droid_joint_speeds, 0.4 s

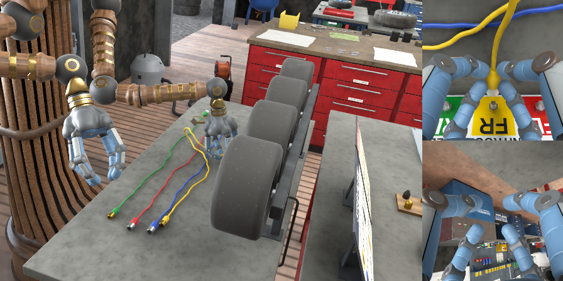R joints 96 93 -97 136 48 -74 45, 570 -556 262, 53 -34 -78, 85 16 50, 47, tips 0 -33 179, 33 0 179, 0 34 179, -33 0 179. L joints -66 55 82 96 -51 -88 -69, 721 55 41, 21 0 -98, -69 71 -15, 23, tips 0 21 174, 20 0 173, 2 -21 174, -22 2 174. Torso joints 322. Base. Camera 1043 -1259 829, -24 85 -47, 94 33 10

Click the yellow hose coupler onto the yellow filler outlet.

[0.00, 0.00, 0.00, 0.00, 0.00, 0.00, 0.00, 0.76, 0.000, 0.000, 0.000, 0.000, 0.000, 0.000, 0.000, 0.000, 0.000, 0.000, 0.000, 0.000, 0.07, 0.02, -0.03, -0.09, -0.01, 0.02, 0.03, 0.96, 0.000, 0.000, 0.000, 0.000, 0.000, 0.000, 0.000, 0.000, 0.000, 0.002, 0.000, -0.002, 0.000, 0.000, 0.000, 0.000]
